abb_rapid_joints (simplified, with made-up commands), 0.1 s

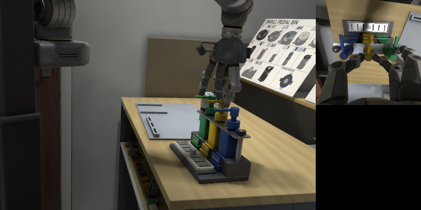R joints 78 43 22 88 -35 63 -132, 344 -538 1026, 0 2 -100, 44 90 2, 19, tips 0 -22 175, 30 95 176, 0 20 177, -30 96 176. Torso joints 866. Base. Camera -450 -1146 1234, 64 73 -24, 76 -65 6
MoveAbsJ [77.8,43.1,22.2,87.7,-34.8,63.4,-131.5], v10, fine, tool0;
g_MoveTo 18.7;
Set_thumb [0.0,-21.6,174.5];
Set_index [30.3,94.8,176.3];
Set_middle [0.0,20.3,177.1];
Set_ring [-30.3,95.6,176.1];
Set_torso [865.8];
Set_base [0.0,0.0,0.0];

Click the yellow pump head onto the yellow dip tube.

MoveAbsJ [77.5,44.4,21.8,87.6,-34.9,62.1,-130.9], v80, fine, tool0;
g_MoveTo 3.7;
Set_thumb [0.0,2.8,163.6];
Set_index [30.3,94.9,175.9];
Set_middle [0.0,-16.6,158.4];
Set_ring [-30.3,95.2,176.3];
Set_base [-0.1,0.0,0.0];
